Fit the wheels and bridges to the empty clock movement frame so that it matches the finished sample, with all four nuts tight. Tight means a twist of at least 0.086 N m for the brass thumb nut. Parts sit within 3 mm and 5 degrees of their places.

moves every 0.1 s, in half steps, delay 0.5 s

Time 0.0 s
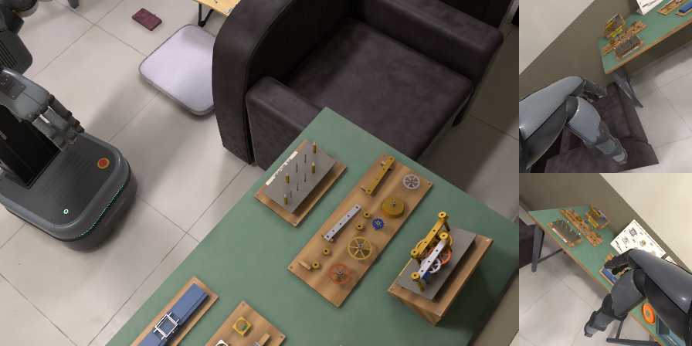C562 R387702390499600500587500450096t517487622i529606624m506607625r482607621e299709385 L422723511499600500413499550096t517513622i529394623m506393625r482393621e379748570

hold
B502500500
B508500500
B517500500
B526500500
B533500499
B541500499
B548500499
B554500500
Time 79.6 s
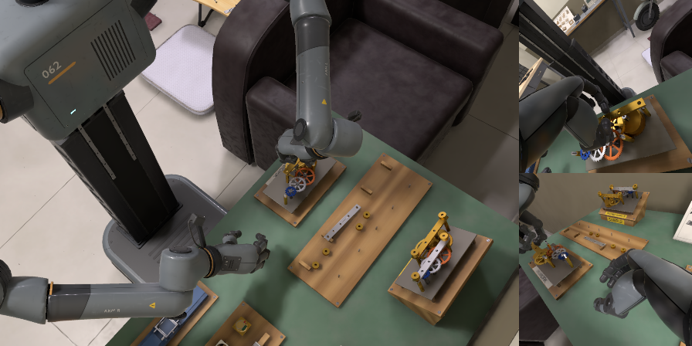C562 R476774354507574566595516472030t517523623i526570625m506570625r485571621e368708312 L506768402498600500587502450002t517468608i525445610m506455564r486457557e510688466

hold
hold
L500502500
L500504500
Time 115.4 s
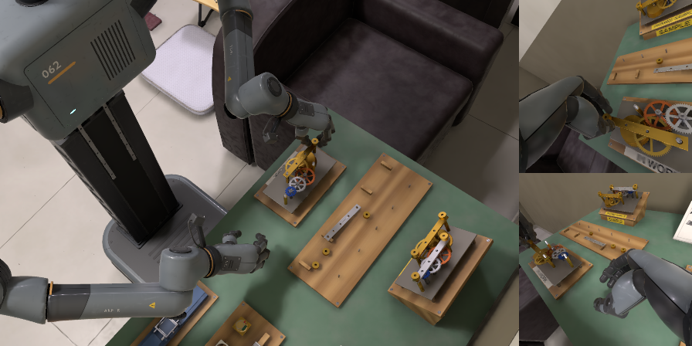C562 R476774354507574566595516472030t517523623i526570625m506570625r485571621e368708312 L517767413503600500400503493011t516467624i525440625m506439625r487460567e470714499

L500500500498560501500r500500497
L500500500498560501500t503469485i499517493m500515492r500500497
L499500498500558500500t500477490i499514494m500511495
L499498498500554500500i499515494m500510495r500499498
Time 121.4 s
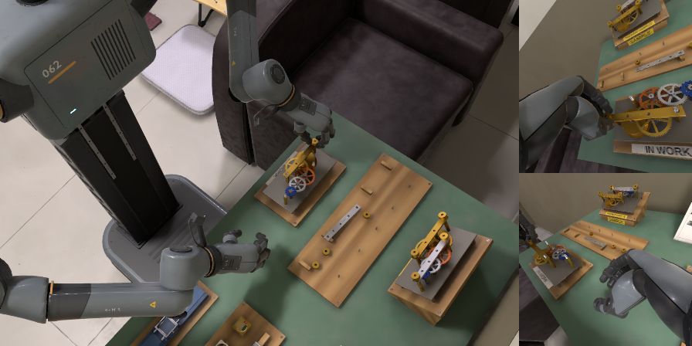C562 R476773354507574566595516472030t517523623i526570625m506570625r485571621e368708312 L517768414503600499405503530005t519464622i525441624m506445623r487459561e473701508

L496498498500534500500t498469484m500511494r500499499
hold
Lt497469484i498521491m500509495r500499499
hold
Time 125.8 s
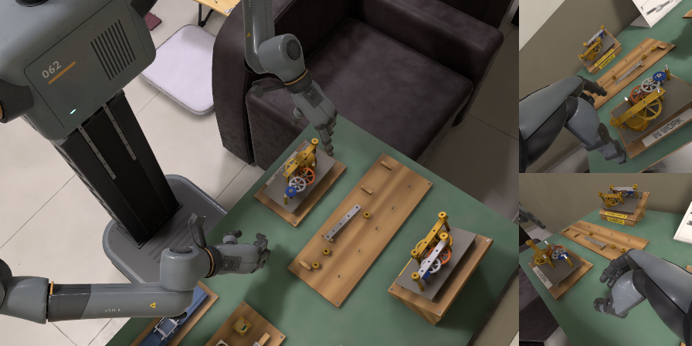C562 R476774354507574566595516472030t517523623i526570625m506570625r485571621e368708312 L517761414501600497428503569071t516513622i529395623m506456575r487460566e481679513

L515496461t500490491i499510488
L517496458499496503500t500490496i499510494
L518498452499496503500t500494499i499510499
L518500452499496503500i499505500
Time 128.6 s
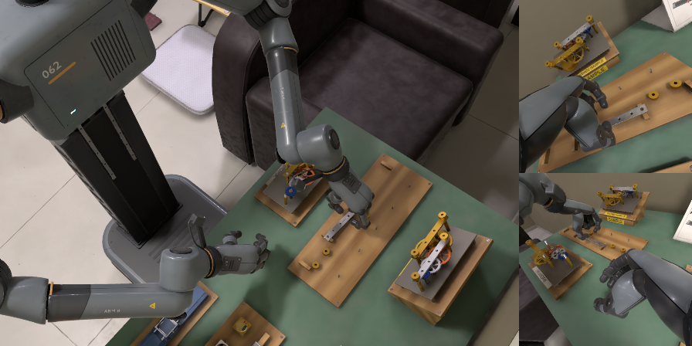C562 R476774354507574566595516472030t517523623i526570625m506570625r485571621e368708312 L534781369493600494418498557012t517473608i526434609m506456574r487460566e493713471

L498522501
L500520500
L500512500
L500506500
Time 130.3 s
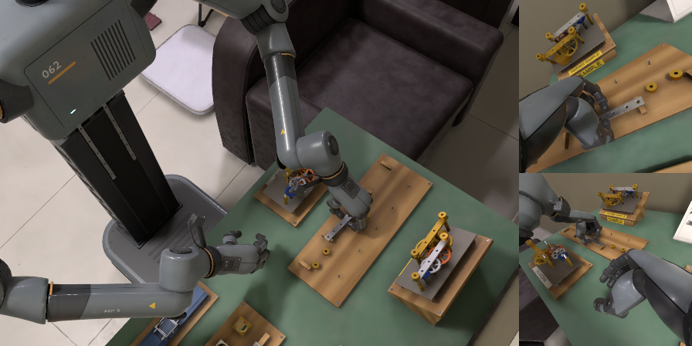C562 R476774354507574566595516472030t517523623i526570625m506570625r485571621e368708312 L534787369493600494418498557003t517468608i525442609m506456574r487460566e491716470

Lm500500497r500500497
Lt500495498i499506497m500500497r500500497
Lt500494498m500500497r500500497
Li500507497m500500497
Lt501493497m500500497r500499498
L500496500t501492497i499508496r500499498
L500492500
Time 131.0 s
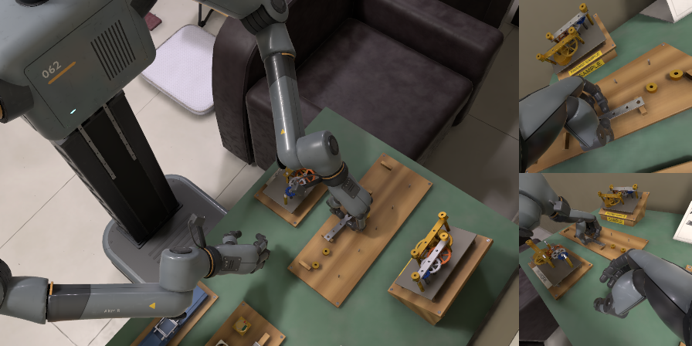C562 R476774354507574566595516472030t517523623i526570625m506570625r485571621e368708312 L534787369493600493418498557002t517468607i525444609m506456572r487459564e491716470

L500486500t501490496i499510494m500500498r500499498
L500482500
L500476500t501489495i499511493m500499498r500499498
L500472500
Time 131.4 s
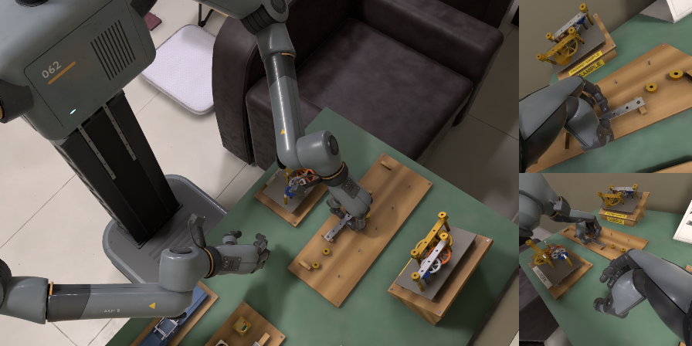C562 R476774354507574566595516472030t517523623i526570625m506570625r485571621e368708312 L534787369493600493418498557002t517468608i525444609m506456568r487459561e491716470

L500472500
L500476500498500501500
L500484500t502488495m500500499r500500499
hold
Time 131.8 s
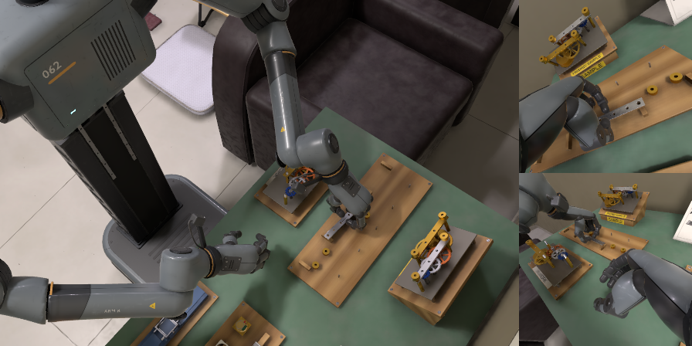C562 R476774354507574566595516472030t517523623i526570625m506570625r485571621e368708312 L534784369493600494418498556002t517468608i525444610m506456566r487458559e491715470

L500500500
hold
L498498501
L494488506502500499500
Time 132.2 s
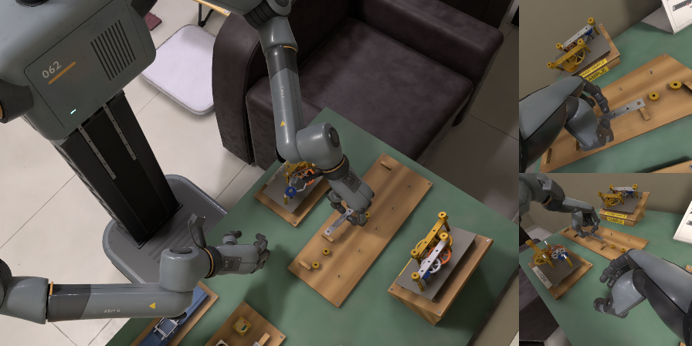C562 R476774354507574566595516472030t517523623i526570625m506570625r485571621e368708312 L534778369493600493418498557002t517468608i525444610m506455565r486457557e492713472

L486476513e505488516
L474456522502496499500e504482530
L462440534503494498500
L449440544505494497500
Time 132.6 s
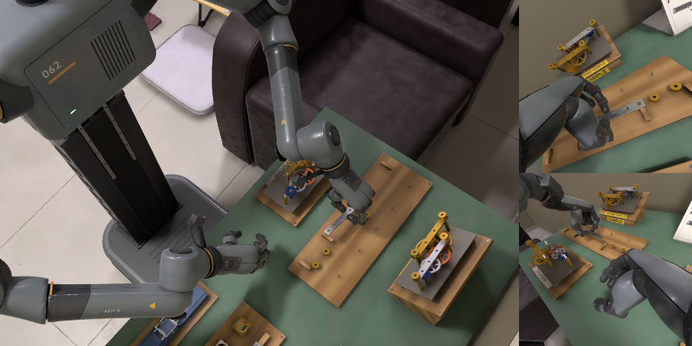C562 R476774354507574566595516472030t517523623i526570625m506570625r485571621e368708312 L534778369493599493418498557002t516468608i525444610m506455564r486457557e493713472

L440448551505494497500
L432470558505494497500
L433490560505494497500e474488550
L443508549505494497500e477492539
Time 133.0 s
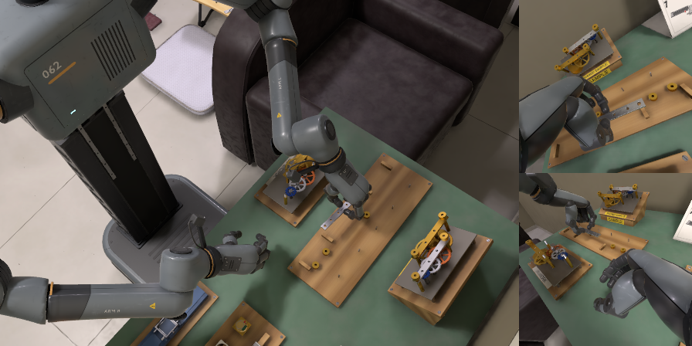C562 R476774354507574566595516472030t517523623i526570625m506570625r485571621e368708312 L531773372494600494417498556002t516468608i525444610m506455564r486457557e493711476

L458518536503496498500
R500500500 L477526520
L491526508
L498518501
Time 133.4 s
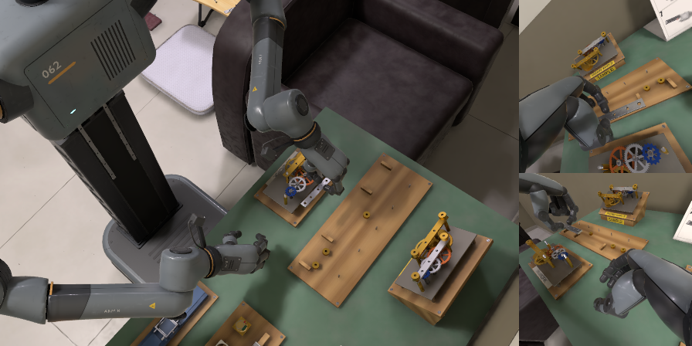C562 R476774354507574566595516472030t517523623i526570625m506570625r485571621e368708312 L519762383497600497414499552002t516468608i525444610m506455564r486457557e490707487

hold
hold
hold
L499500498501500502500
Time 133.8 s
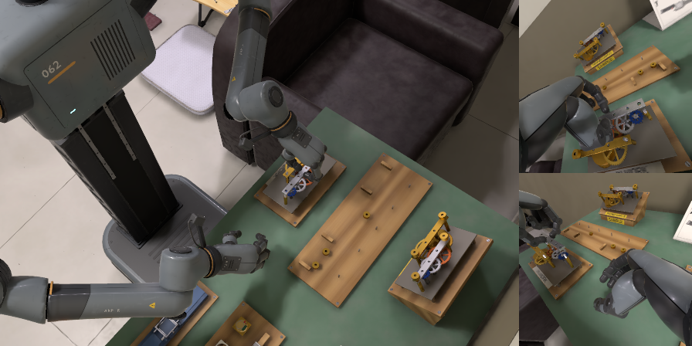C562 R476774354507574566595516472030t517523623i526570625m506570625r485571621e368708312 L509765391499600499413499549002t516468608i525444610m506455564r486457557e485707494

L499504498
L500506500
L500506500
L500508500
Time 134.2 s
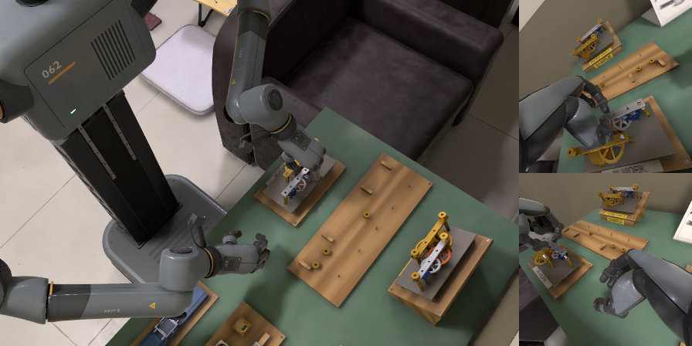C562 R476774354507574566595516472030t517523623i526570625m506570625r485571621e368708312 L509767391498600499413499549002t516468608i525444610m506455564r486457557e484707493

L498510501
hold
hold
hold
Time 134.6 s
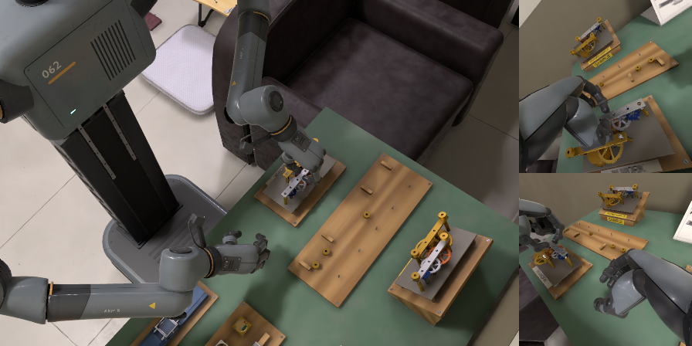C562 R476774354507574566595516472030t517523623i526570625m506570625r485571621e368708312 L509768391498600499413498549002t516468608i525444610m506455564r486457557e484708493

L500504500
L500506500t502491496i499508495
L500504500t501497499i500503499
Lt500501500i500499500
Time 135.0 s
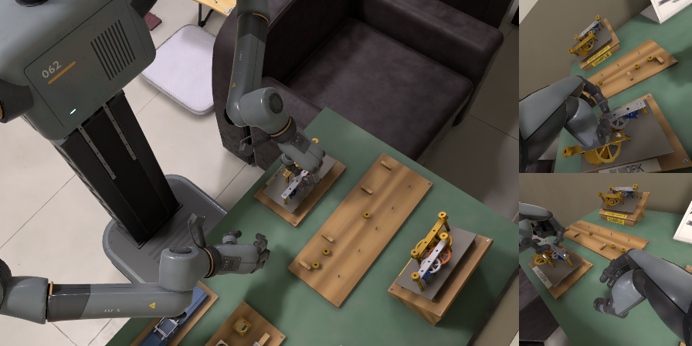C562 R476774354507574566595516472030t517523623i526570625m506570625r485571621e368708312 L509770391498600499413498549002t516468608i525444610m506455564r486457557e484708493

L500500500t500502500i500498500
Lt500503500i500497500
Lt500505500i500493500m500501503r500501503
Lt501502499m500500506r500501505
Lm500500506r500501505
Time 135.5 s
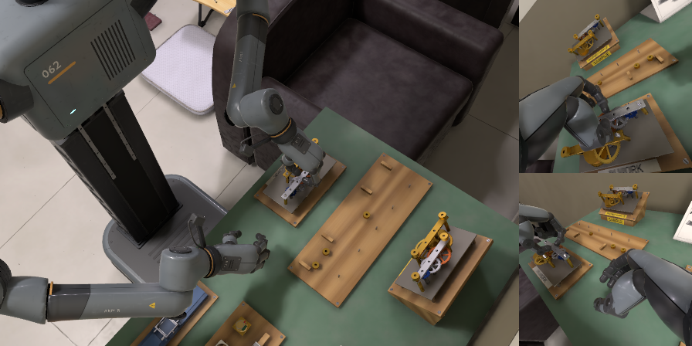C562 R476774354507574566595516472030t517523623i526570625m506570625r485571621e368708312 L509771391498600499413498549002t516468608i525444610m506455564r486457557e484709493

Lm500500506r500501505
Lt500499500i500500499m500501505r500501505
Lm500501504r500501504
hold
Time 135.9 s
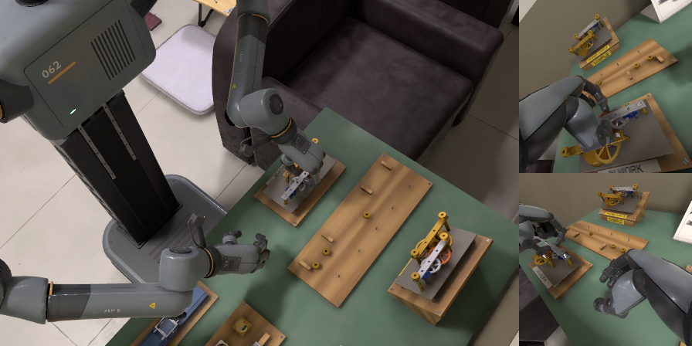C562 R476774354507574566595516472030t517523623i526570625m506570625r485571621e368708312 L509771391498600499413498549006t516471608i525441610m506455564r486457557e484709493

hold
L500492500r500500501
L500480500
L500466500
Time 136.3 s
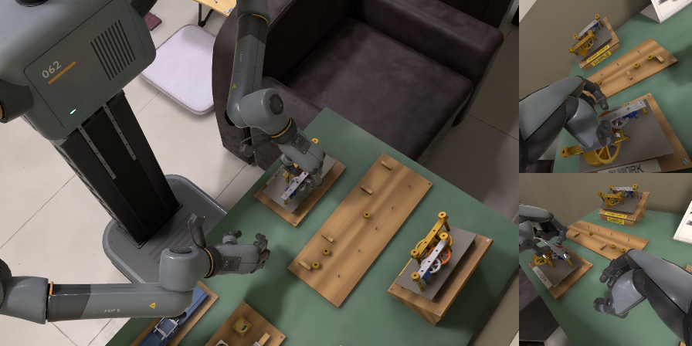C562 R476774354507574566595516472030t517523623i526570625m506570625r485571621e368708312 L509771391498600499413498549008t517471608i525437609m506456572r487459564e484709493

L500458500
L500462500
L500474500
L500488500
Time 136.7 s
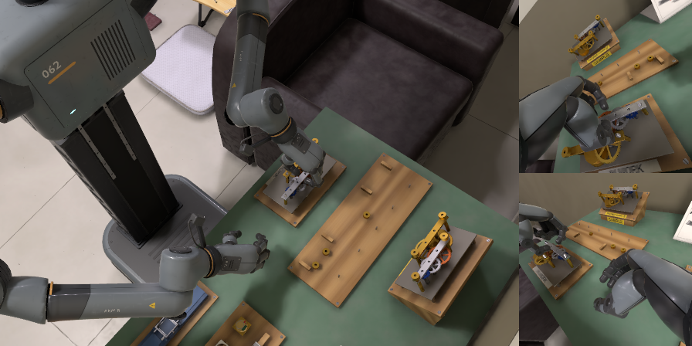C562 R476774354507574566595516472030t517523623i526570625m506570625r485571621e368708312 L509770391498600499413498549007t517471608i525437609m506456574r487460566e484709493

L500494500
hold
hold
Li500499501
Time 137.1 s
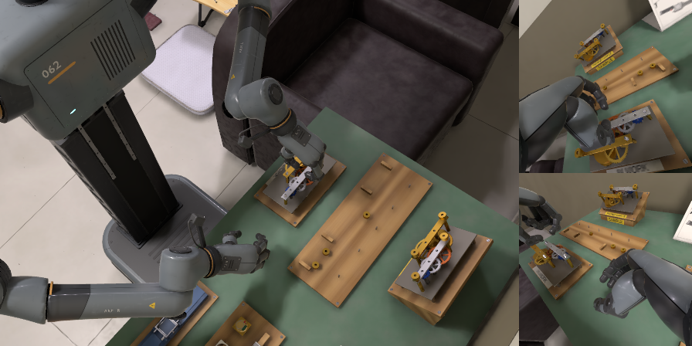C562 R476774354507574566595516472030t517523623i526570625m506570625r485571621e368708312 L509762391498600499413498549007t517471608i525437609m506456574r487460567e485706494

Lt500503504i500495506m500500505
Lt499514512i501482514m500495522
Lt499528515i503467515m500473542
Lt500533511i503467508m500448543
Lt501528503i502476500m500447527
Lm500462508
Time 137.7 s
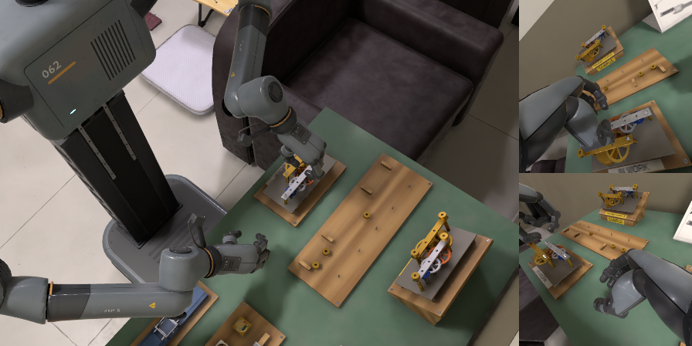C562 R476774354507574566595516472030t517523623i526570625m506570625r485571621e368708312 L509761391498600499413498549007t517471608i525437609m506456574r487460567e485706494

Lt500507498m500482500
Lt500503499m500492499
hold
hold
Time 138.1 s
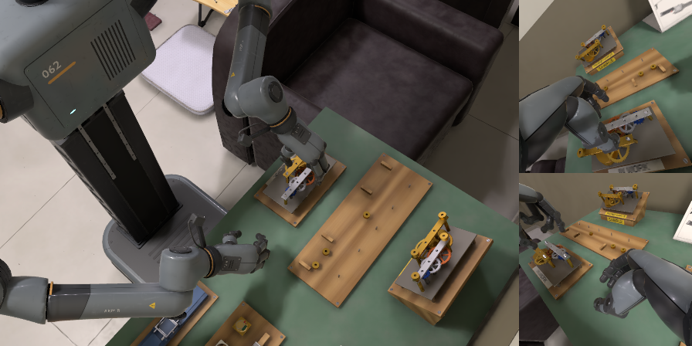C562 R476774354507574566595516472030t517523623i526570625m506570625r485571621e368708312 L509761391498600499413498549061t516496624i528405626m506433617r487460567e485706494

hold
L501500497t500493502i500501501m500502500
L501500495502498499500t500487502i499507501m500507500e508500491
L503500489502496499500t500483501i499511501m500512500
